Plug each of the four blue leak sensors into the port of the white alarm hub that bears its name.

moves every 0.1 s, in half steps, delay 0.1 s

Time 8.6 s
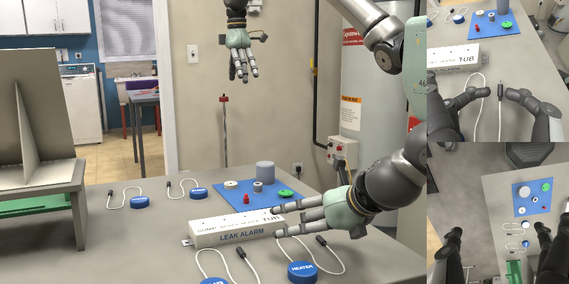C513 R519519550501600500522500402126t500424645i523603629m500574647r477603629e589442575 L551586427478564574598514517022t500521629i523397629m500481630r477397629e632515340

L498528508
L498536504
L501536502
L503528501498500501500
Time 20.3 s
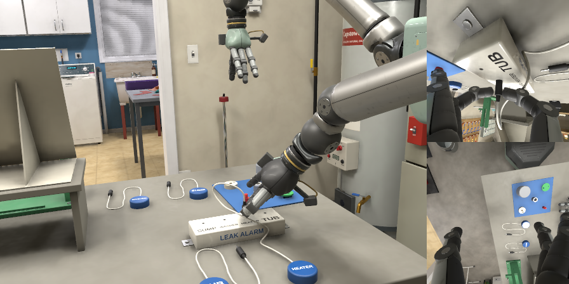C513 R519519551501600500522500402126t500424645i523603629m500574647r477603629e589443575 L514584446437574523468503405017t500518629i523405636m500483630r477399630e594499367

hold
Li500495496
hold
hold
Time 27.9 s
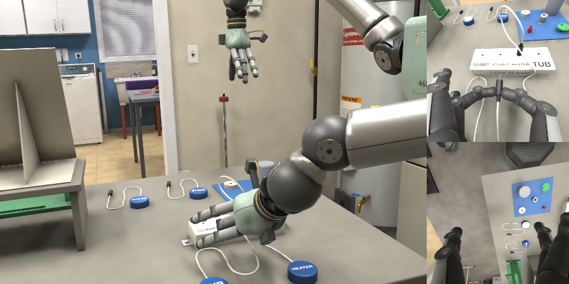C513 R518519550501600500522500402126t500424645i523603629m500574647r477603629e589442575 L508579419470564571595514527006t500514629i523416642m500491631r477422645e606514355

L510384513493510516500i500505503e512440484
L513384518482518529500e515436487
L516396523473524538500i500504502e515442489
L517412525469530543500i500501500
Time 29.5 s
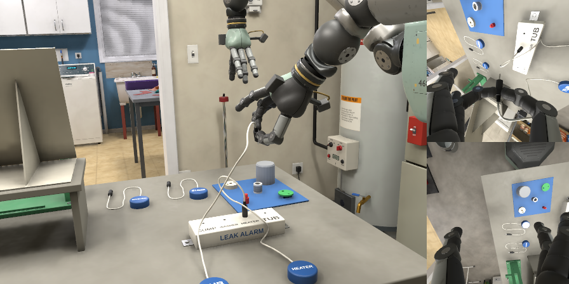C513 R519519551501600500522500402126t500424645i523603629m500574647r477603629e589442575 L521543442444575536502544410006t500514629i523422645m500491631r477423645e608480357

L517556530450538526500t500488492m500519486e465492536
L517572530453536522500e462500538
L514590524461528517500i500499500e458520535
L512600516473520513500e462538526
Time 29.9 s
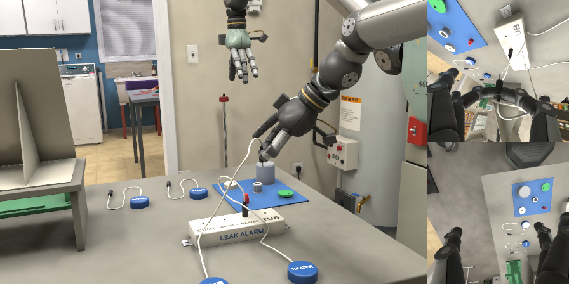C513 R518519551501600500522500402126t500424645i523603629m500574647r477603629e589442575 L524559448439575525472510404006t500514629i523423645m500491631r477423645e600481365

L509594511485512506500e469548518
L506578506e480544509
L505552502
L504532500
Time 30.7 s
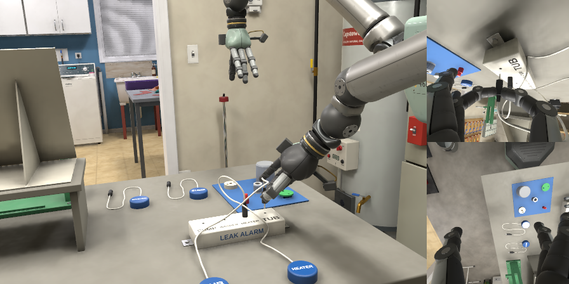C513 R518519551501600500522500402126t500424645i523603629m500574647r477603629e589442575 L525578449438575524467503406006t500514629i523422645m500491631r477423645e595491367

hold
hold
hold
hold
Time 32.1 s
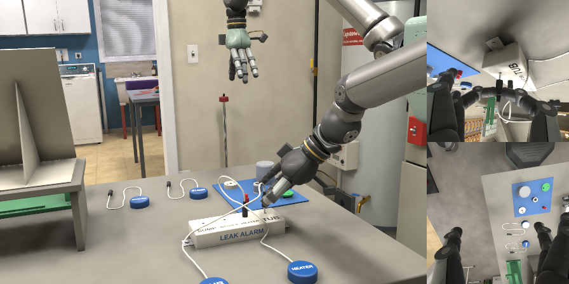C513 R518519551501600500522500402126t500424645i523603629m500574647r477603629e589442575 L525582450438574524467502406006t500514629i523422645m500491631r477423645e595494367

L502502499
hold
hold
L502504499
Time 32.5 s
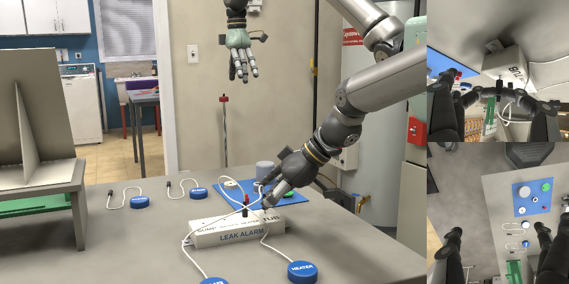C513 R518519551501600500522500402126t500424645i523603629m500574647r477603629e589442575 L525582450437574524467503406006t500514629i523422645m500491631r477423645e595494367

L502508499
L503510498t500486491m500523482
L503510498t500483488m500526478
L503512498t500481486m500529474
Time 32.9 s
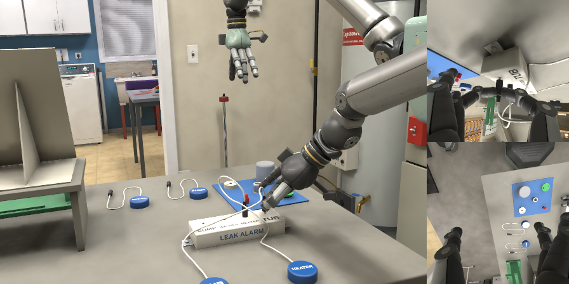C513 R519519551501600500522500402126t500424645i523603629m500574647r477603629e589442575 L525583450437574524467503406006t500514629i523422645m500490631r477423645e595495367

L503514498t500479484m500531470
L505514497t500477482m500534466
L505512497t500476481m500535464
L503510498
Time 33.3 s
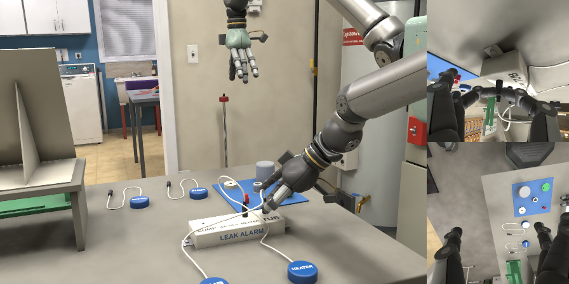C513 R519519551501600500522500402126t500424645i523603629m500574647r477603629e589442575 L525585449437574524467503406006t500514629i523422645m500490631r477423645e595496367

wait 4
L503506498
L502502499
L502498499
L500496500
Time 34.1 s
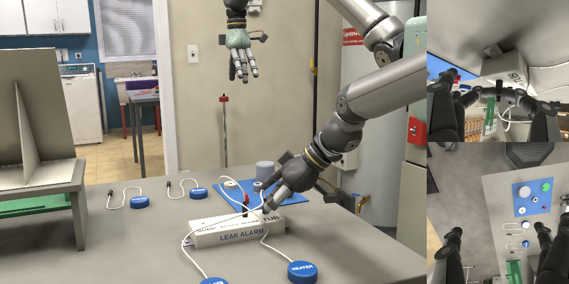C513 R518519551501600500522500402126t500424645i523603629m500574647r477603629e589442575 L525585449437574524467503406006t500514629i523422645m500490631r477423645e595496367

hold
Lt500478483m500533468
Lt500476480m500535463
hold
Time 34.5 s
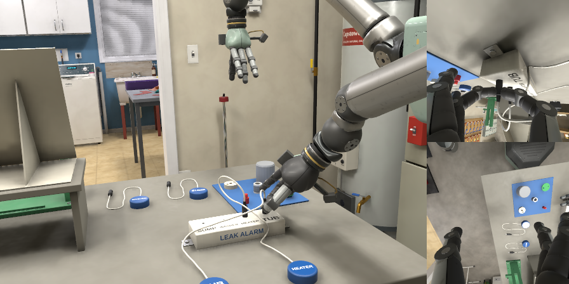C513 R518519551501600500522500402126t500424645i523603629m500574647r477603629e589442575 L525584449437574524467503406006t500514629i523422645m500490631r477423645e595496367

hold
L502496499t500487491m500522484
Lt500500499m500501500
Lt500501500m500499500
Lt500501500
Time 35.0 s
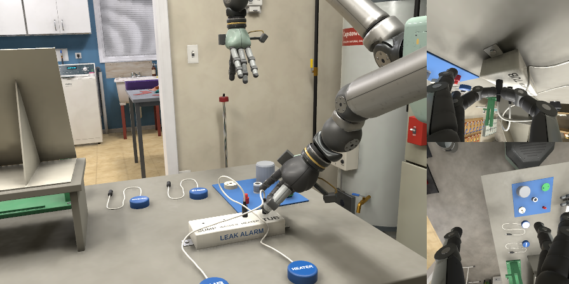C513 R518519551501600500522500402126t500424645i523603629m500574647r477603629e589442575 L525584449437574524467503406006t500514629i523422645m500490632r477423645e595496367

Lt500501500m500499500
Lt500502500m500499500
Lt500506500i500498499m500495500r500498499
Li500487493m500492499r500488494
Lt500503500i500483491m500495499r500486492
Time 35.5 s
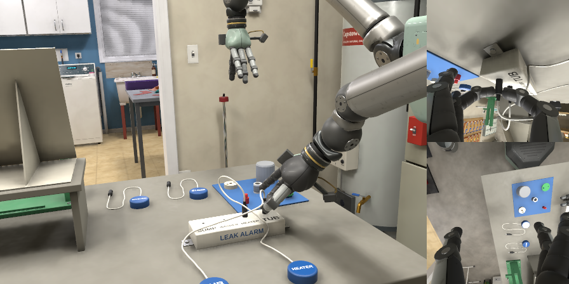C513 R518519551501600500522500402126t500424645i523603629m500574647r477603629e589442575 L525584449437574524467503406014t500518629i523421645m500486632r477422645e595496367

Lt500499500i500484490m500498499r500486492
Li500488491r500487491
Li500496496r500490493
Lr500492494
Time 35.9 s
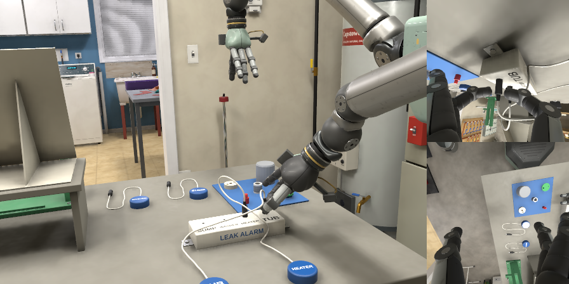C513 R518519551501600500522500402126t500424645i523603629m500574647r477603629e589442575 L525584449437574524467503406018t500519629i523405635m500483631r477404635e595496367

Lr500495496
Li500495496
Rt500503500m500497500 L506490499t500504500i500495496m500497500
Rt500507500m500493500 L513478495502498499500t500507500m500493500
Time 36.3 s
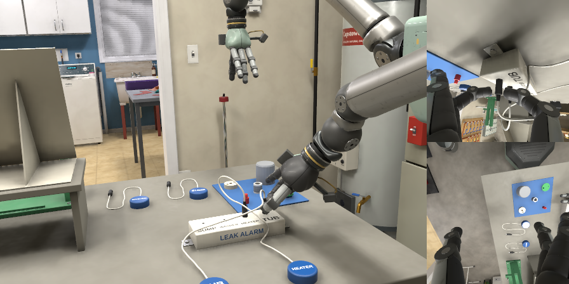C513 R518519551501600500522500402126t500425645i523603629m500574647r477603629e589442575 L525584449437574524467503406018t500518629i523404635m500483631r477398629e595495367

Rt500510500m500491500e500492488 L522460490511492496500t500510500i500496497m500490500e520476482
Rt500511500m500490500 L532446484526480490500t500512501i500496497m500489500
R503496498t500509500m500490500 L533440477539470483500t500512503i500496496m500489503
Rt500508499m500489499 L527446475545468479500t500513508i500497497m500488508
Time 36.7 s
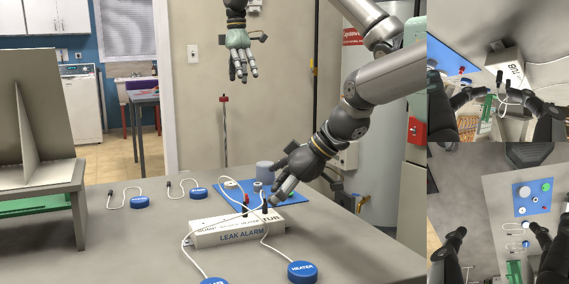C513 R519519551501600500522500402108t500436646i523603629m500562647r477603629e590441574 L530575447439574527478517404039t500529630i523400632m500472631r477397629e602491359

Rt500506499m500489499 L521454477548466475500t500513512i500496497m500488512
Rt500506500m500489500 L517460477549464472500t500511512m500489512
Rt500507500m500490499 L514464476548462471500t500510508i500497497m500491508
Rt500508500m500489494 L511468475547464469500e542502472
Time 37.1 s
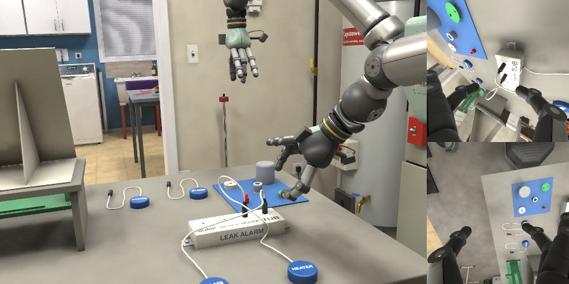C513 R518519550501600500522500402088t500443645i523603629m500549646r477603629e590441574 L534565442444574538509551414070t500544642i523398630m500456644r477397629e613493350

Rt500509500m500489490 L510470474546464467500
Rt500509499m500489487 L508472473543464466500m500499500
Rt500509496m500490490 L505472468542464465500
Rt500509492m500490494 L502472462540466466500t500500499
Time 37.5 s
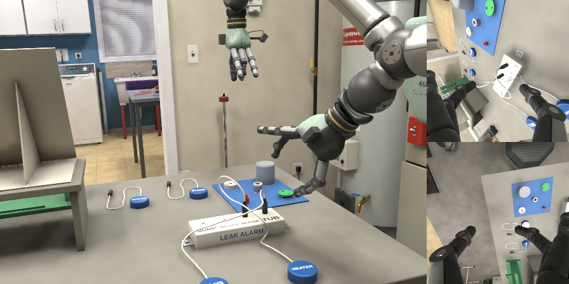C513 R518519550501600500522500402063t500453645i523603629m500533635r477603629e590441574 L536559436451573548545568443079t500549645i523397629m500453647r477397629e622494344

Rt500509490m500490498 L498472453531476473500t500501500
Rt500509487m500494499 L493472442514488488500t500501500
Rt500509490m500494499 L491476448
Rt500508494m500495500 L494486464500500500500
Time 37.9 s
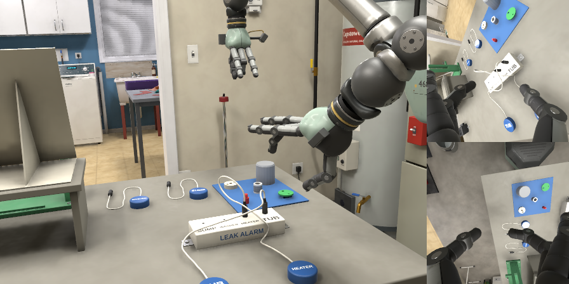C513 R518519550501600500522500402040t500465633i523603629m500523631r477603629e590441574 L535553425455571554563568463080t500550645i523397629m500452646r477397629e629495341

Rt500507498 L497494479
Rt500506500m500498500
Rt500506501
Rt500506501
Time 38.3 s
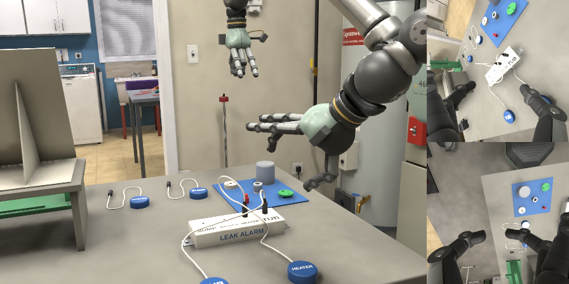C513 R518519550501600500522500402028t500473628i523603629m500519631r477603629e590441574 L534552421455571554563568463080t500550645i523397629m500452646r477397629e630495340

hold
Rt500501499i500499501m500497499r500499501
Rt500504497i500495504m500490495r500495504
R505496502t500502500i500500499m500501500r500500499 L501500502
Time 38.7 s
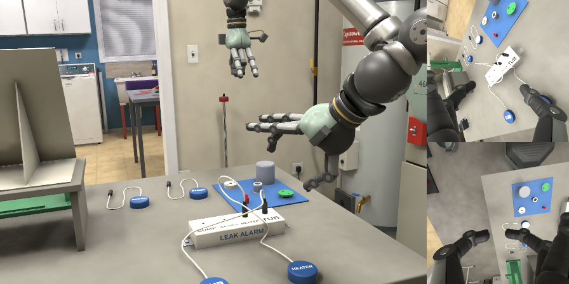C513 R518519550501600500522500402022t500478629i523602629m500518630r477602629e590441574 L534552422455571554563568463080t500550645i523397629m500452646r477397629e630495341

Ri500501499r500501499
Rt500500501
hold
hold
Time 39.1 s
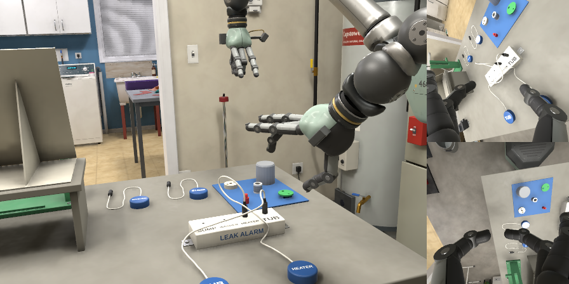C513 R519519551501600500522500402022t500479629i523603629m500519630r477603629e590441574 L534552422455571554563568463080t500550645i523397629m500452646r477397629e630495341

B499498502
B497493507
B494485514
L502496503 B492476522
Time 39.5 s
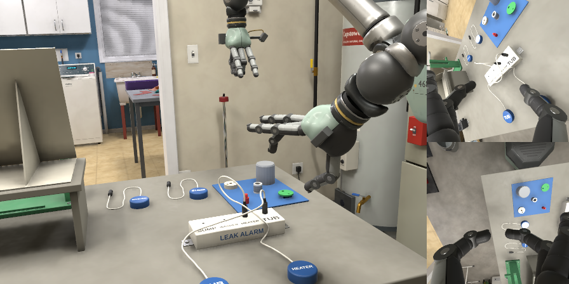C513 R518518550501600501524500403022t500479629i523602629m500519630r477602629e589441576 L536553421454571553564568464080t500550645i523397629m500452646r477397629e634495343

B489468529
B486461535
B484454542
B483449547
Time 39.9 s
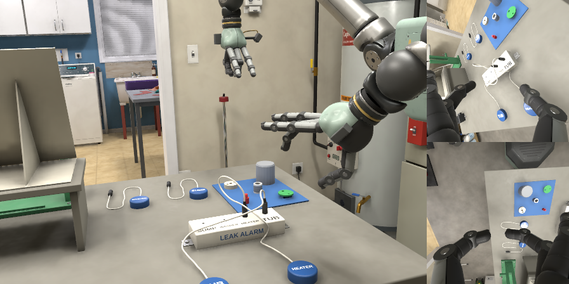C513 R514518552501600500532500405022t500479629i523602629m500519630r477602629e584441582 L543552425449571549567568470080t500550645i523397629m500452646r477397629e645495353

B481444552
B480440555
B479437559
B479435560
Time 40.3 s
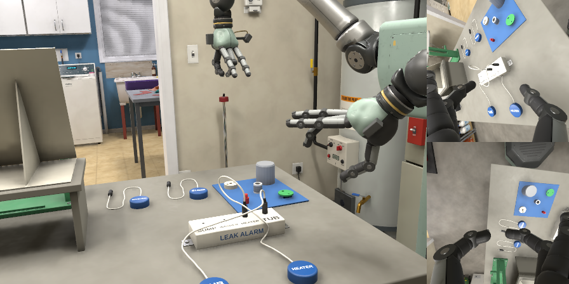C513 R506518553501600501549500413022t500479629i523602629m500519630r477602629e567441596 L557552433441571539571568483080t500550645i523397629m500452646r477397629e673495384

B479434560
R500500500 B479433561
B479435560
B479436560
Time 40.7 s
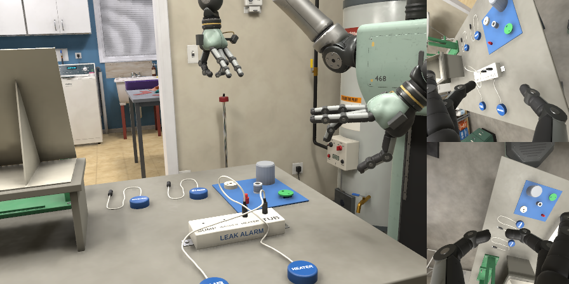C513 R497519552501600501564500423022t500479629i523602629m500519630r477602629e549441606 L569552445435571527573568496080t500550645i523397629m500452646r477397629e692495417

B480440556
B481444552
B482448548
B485455542
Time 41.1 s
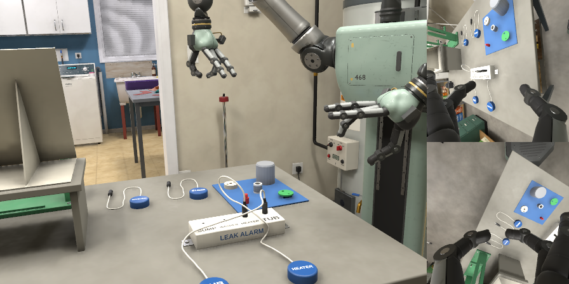C513 R489519551501600501576500434022t500479629i523602629m500519630r477602629e533441612 L578552456432571516573568508080t500550645i523397629m500452646r477397629e704495448

B487461536
B489469528
B491476522
B494485515
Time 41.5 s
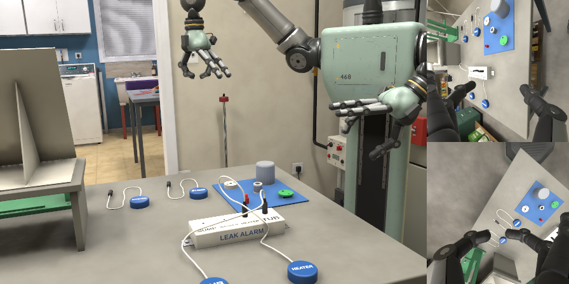C513 R485519549501600501581500442022t500479629i523602629m500519630r477602629e523441614 L582552463431571510572568514080t500550645i523397629m500452646r477397629e708495467

B497493507
hold
hold
hold
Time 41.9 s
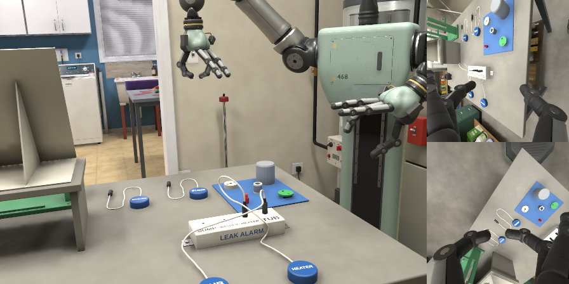C513 R485519548501600501582500443022t500479629i523602629m500519630r477602629e522441614 L583552463430571509572568515080t500550645i523397629m500452646r477397629e709495469

hold
hold
hold
hold
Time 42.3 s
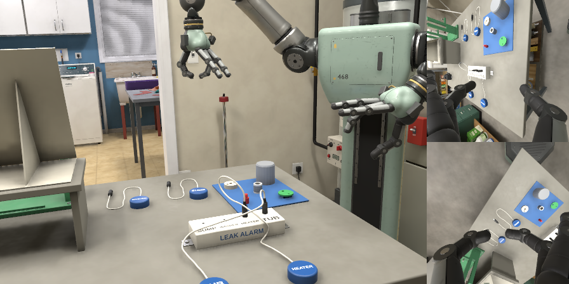C513 R485519549501600501582500443022t500479629i523602629m500519630r477602629e522441614 L583552464430571509572568515080t500550645i523397629m500452646r477397629e709495469

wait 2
B500495500
B500487500
B501478500
B501469500
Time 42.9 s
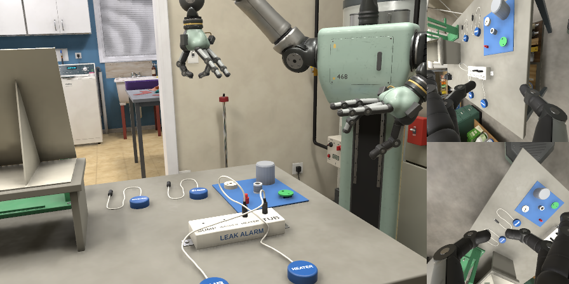C513 R483518550500600501582500443022t500479629i523602629m500519630r477602629e517441617 L581552465430571509571568516080t500550645i523397629m500452646r477397629e705495472

B501462500
B500456500
B501449500
B501444500
